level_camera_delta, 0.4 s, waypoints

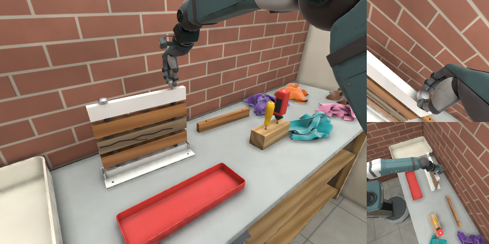R -47 209 691, -2 100 3, -47 -3 88, 21, tips 15 28 125, 24 63 126, 6 64 125. Base. Camera 527, -1 48 88, 100 3 0

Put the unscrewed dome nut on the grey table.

R533488516500506500485t501511497i499493498m500496498 B500500500
